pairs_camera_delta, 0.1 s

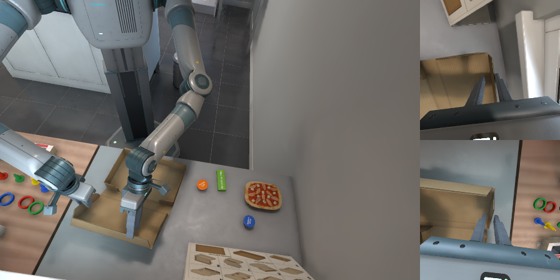R -462 230 808, -17 54 82, -95 -31 1, 22. L -255 298 726, -22 91 35, -11 33 -94, 30. Base. Camera 1757, 12 -59 -80

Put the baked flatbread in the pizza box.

R: position x=+3 y=-13 z=-20 rotation rx=+0.0 ry=+0.0 rz=+0.1 | L: position x=+4 y=-19 z=-7 | base forward=+0 left=+0 turn_left=+0.0
